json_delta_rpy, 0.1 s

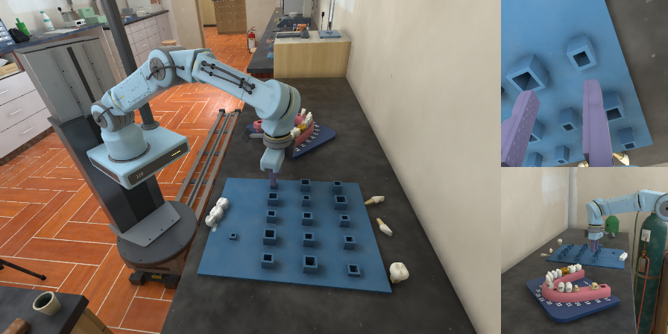R 736 81 72, 0 2 -100, -30 95 2, 39. Camera 1017 -368 491, -51 61 -61, 79 61 -6

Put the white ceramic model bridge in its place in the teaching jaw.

{"arm": {"position": {"x": 3.3, "y": -10.4, "z": -1.7}, "rotation": {"roll": -0.2, "pitch": 0.1, "yaw": 3.2}}}
